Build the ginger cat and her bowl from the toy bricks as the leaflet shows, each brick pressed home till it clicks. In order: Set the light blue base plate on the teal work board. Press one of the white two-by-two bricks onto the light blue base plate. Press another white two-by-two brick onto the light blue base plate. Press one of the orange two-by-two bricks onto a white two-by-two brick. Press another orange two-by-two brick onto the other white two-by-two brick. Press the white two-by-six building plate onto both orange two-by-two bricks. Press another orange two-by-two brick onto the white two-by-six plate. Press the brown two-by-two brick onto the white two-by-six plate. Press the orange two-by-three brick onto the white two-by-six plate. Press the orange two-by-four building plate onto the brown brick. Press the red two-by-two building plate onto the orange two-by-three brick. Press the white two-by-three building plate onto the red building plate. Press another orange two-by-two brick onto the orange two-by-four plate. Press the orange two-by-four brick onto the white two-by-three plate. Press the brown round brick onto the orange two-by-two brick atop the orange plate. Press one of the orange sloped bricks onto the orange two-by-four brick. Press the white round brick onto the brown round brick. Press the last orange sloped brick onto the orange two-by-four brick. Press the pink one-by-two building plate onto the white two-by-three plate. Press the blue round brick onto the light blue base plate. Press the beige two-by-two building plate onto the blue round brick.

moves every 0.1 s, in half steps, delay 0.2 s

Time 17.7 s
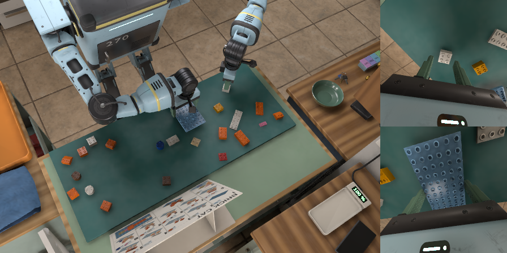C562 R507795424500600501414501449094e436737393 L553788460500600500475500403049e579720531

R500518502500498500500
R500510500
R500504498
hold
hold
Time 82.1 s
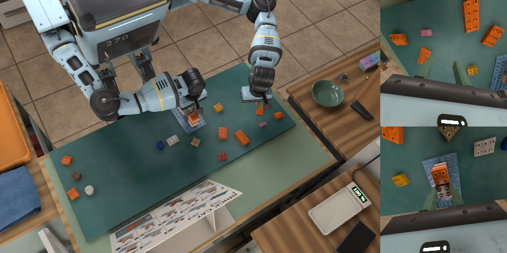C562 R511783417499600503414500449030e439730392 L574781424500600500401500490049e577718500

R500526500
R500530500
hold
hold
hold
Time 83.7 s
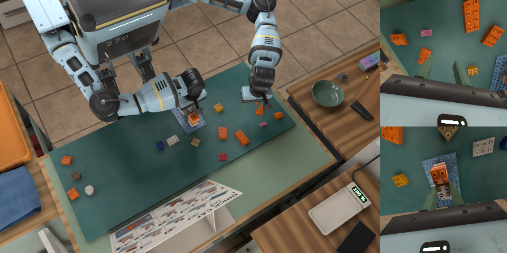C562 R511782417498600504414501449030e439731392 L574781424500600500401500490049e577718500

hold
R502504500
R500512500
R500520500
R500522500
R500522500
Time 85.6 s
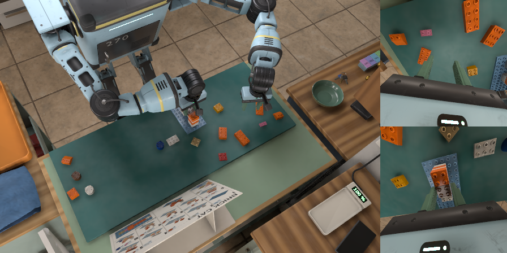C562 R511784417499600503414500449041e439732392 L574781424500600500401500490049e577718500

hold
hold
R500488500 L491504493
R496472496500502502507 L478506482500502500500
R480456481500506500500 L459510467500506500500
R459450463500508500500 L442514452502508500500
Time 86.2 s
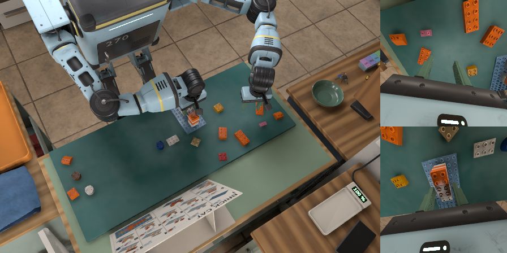C562 R511782417499600502414500449044e439730392 L573781423500600500401500490049e577718498

R435472441500514500500 L427516440502510500500
R418498430500518500500 L421516434500510500500
R410512425500520500500 L425516438498510500500
R410512423498520500500 L436514447498510500500
R412512425498520500500 L455510463500506500500
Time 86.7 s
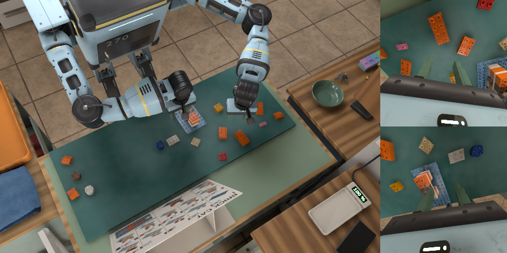C562 R495775403500600502408500460048e419728380 L555785408500600500400500498049e569722481

R412514425500520500500 L472506478500504500500
R412514425500520502500 L487502489
R414512427498518502500
R420510430498518500500
R429510439500516500500
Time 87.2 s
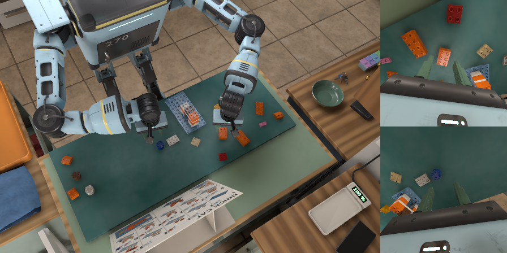C562 R470778382500600501402500478048e391728374 L546787400500600500400500503049e565723474

R448508456500512502500
R468506472
R487502487498502500500
hold
hold
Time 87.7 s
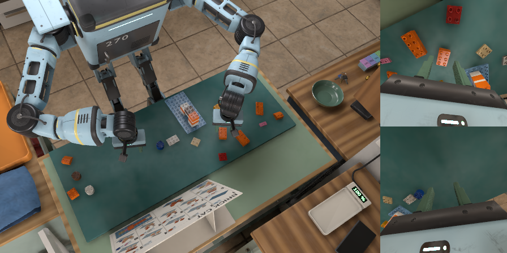C562 R455780369500600500401500489048e379728374 L546787400500600500400500503049e565723474

hold
L500510500
L500522500
L500532502
L500536500
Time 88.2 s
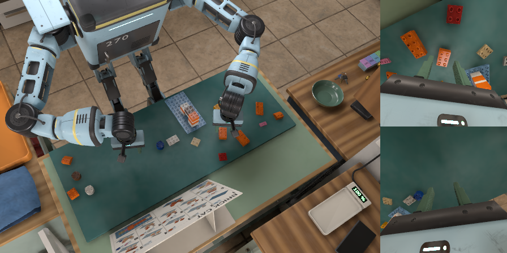C562 R455780369500600500401500489048e379728374 L546789400500600500400500503049e565724474

L500532500
L500524500
L500512500
hold
hold
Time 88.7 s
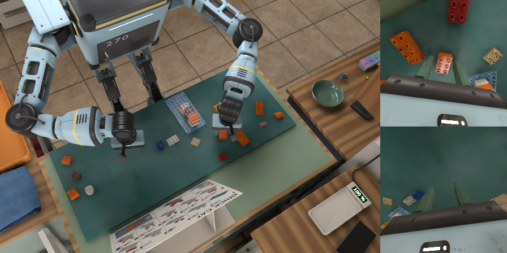C562 R455780369500600500401500489048e379728374 L546796400500600500400500503049e564728474

L500500500500500500470
hold
hold
hold
hold
hold
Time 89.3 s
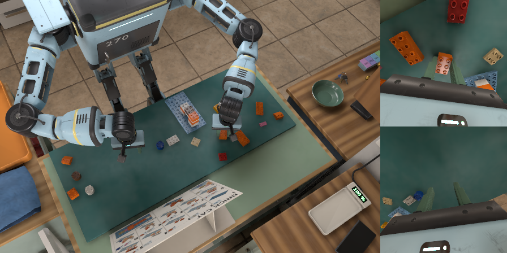C562 R455780369500600500401500489048e379728374 L546796400500600500400500503031e564727474

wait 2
L500488500
L498472500
L494448504500498500500
L487428511500494500500
L468420525500486500500
L447426538502478500500e515462513
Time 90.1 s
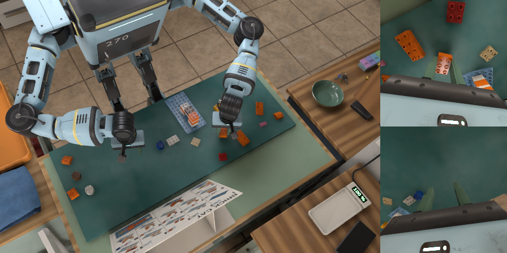C562 R455780369500600500401500489048e379728374 L545788401500600500400500502031e566723475

L428448552502470500500
L416470561500466502500
L413486563500464502500
R500500500 L411494565502462502500
L411498563502464500500
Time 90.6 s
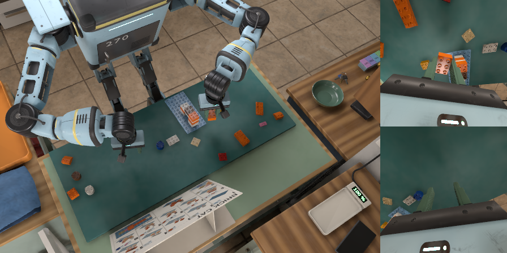C562 R455780369500600500401500489048e379728374 L527773414500600499403500476030e569718479

L416502559500466500500
L435516547500474502500
L456530532502482502500
L479534516
L492530505500498500500
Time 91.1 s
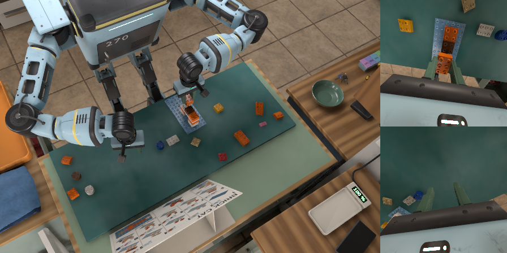C562 R455780369500600500401500489048e379728374 L506775429500600500415500447031e566722476

L498516500
hold
hold
hold
hold
hold
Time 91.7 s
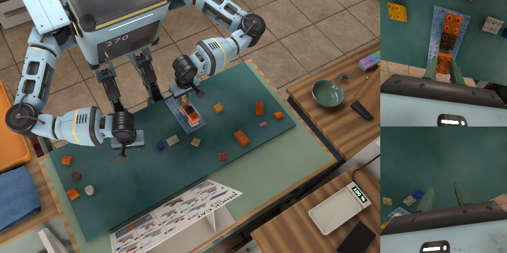C562 R455780369500600500401500489048e379728374 L505779430500600500415500447031e566724476

hold
L504504498
L506506496
L506508494
L507510491500498500500
L506510494
L504510496
L502508496
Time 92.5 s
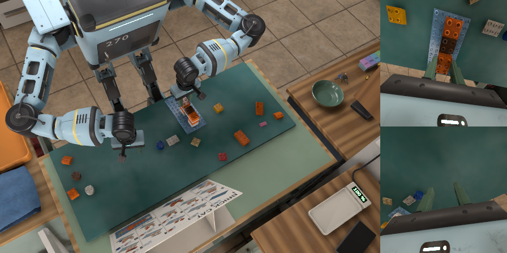C562 R455780369500600500401500489048e379728374 L506781428500600500416500446031e566725476

L502506498
L502510498
L502518500
L500524500
L500524500
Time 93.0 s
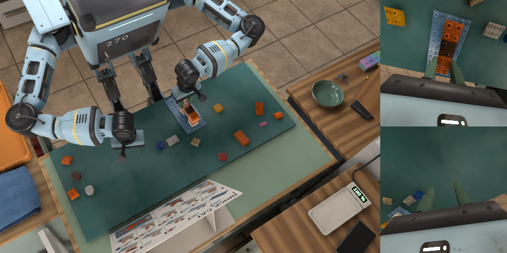C562 R455780369500600500401500489048e379728374 L506783428500600500416500446031e566726476

L502526500
hold
hold
L502514500
L502504500500500500511
L500502500
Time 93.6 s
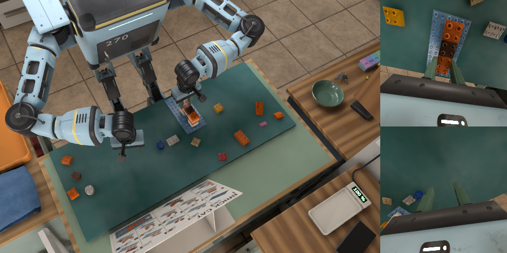C562 R455780369500600500401500489048e379728374 L506783428500600500416500446031e566726476

hold
hold
hold
hold
L502486500e502484498
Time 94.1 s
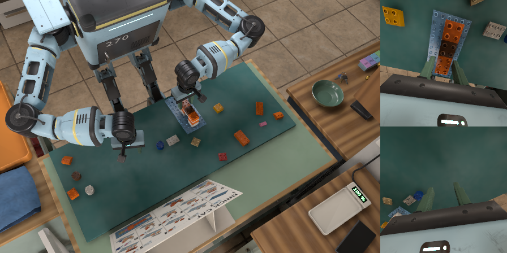C562 R455780369500600500401500489048e379728374 L506784428500600500416500446042e566726476

L504470500500496500508
L520456500500482500500
L542452503500464500500
L564472503500444500500
L579500506502432500500
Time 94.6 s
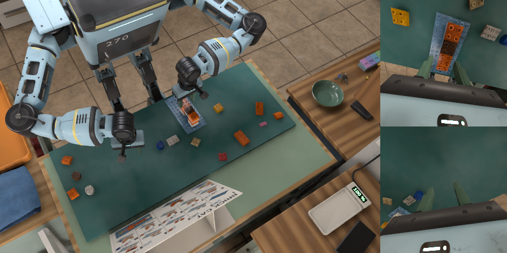C562 R455780369500600500401500489048e379728374 L510776428500600500422500438050e569721479

L585514507502426500500
L585516505500426498500
L585516505500426498500
L585516505500426500500
L585516505500426500500
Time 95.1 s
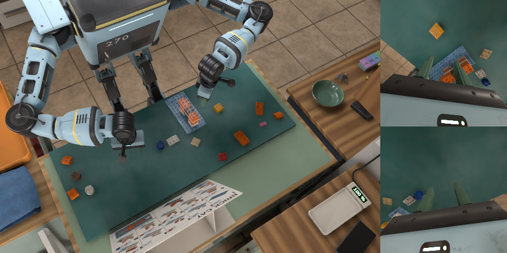C562 R455780369500600500401500489048e379728374 L532777430500600500477500403050e575722494

L585516505500428498500e511496541
L585514505500426498500e509494537
L585514505498426498500
L585516507500426498500
L585516505500426498500
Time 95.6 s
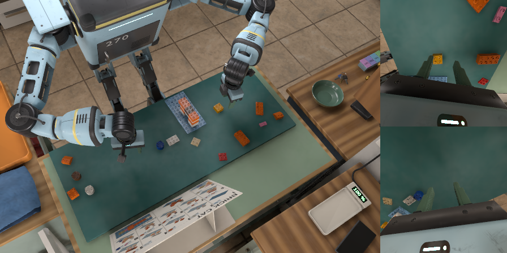C562 R455780369500600500401500489048e379728374 L555781431500600500547500412050e578722505

L585516505500428500500
L583514506500428500500
L579512506500432498500
L569514505500440498500
L550510504500456498500
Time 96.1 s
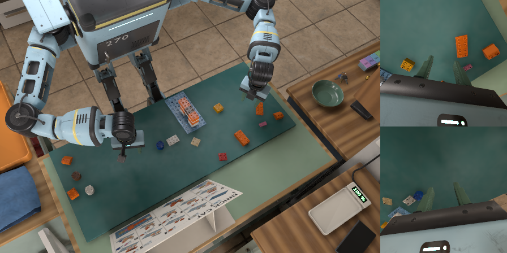C562 R455780369500600500401500489048e379728374 L579785433499600500593501463050e578723510

L530504502500472498500
L514502501
L502500500500498500500
hold
hold
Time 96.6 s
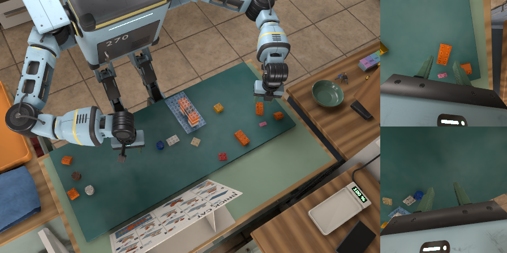C562 R455780369500600500401500489048e379728374 L588787434500600500600500493050e578723509

hold
L500508500
L500516500
L500526500
L502532500
L502534500e500504494
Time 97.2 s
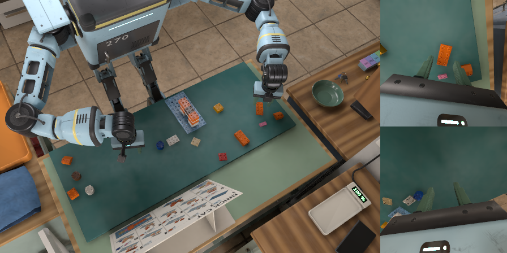C562 R455780369500600500401500489048e379728374 L588790434500600500600500492050e578725509

L500532500e500504496
L500524498
L500518500
L500510500
hold
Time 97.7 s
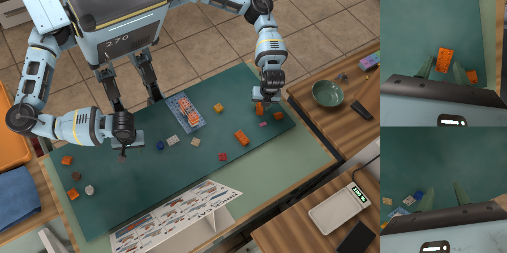C562 R455780369500600500401500489048e379728374 L589798434500600500600500493050e577727508

hold
L498500500500500500469
hold
hold
hold
hold
